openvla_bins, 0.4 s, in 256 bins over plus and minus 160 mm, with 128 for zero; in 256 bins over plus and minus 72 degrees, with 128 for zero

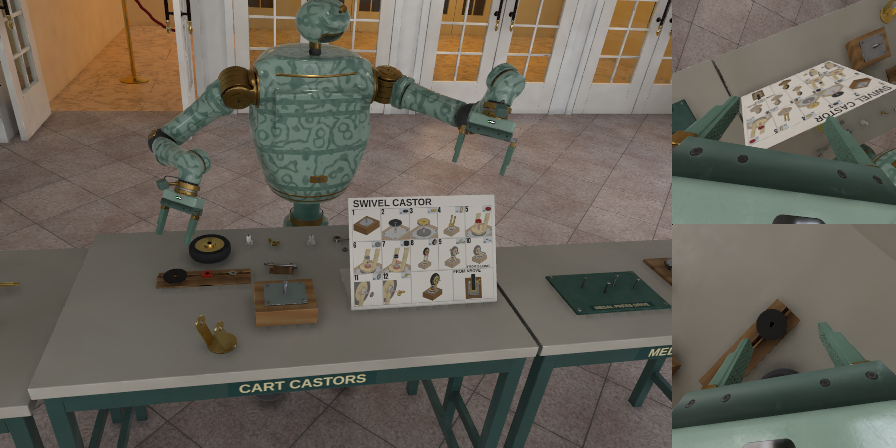R -456 32 1443, -28 96 3, -90 -28 32, 86. L 362 -151 1305, -27 95 18, -89 -31 32, 110. Base. Camera 902, 6 -86 -50

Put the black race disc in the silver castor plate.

128 128 128 128 128 128 199 128 128 128 128 128 128 255 135 131 129
